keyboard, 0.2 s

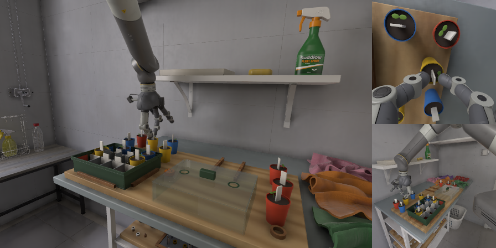R -137 190 773, 6 99 14, 37 -16 91, 13, tips 0 -19 176, 30 125 157, 0 17 178, -30 125 157. Base. Camera 294, 1 19 98, 100 -3 0

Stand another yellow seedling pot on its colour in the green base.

> x8 thumb 0 4 0 middle 0 -5 0
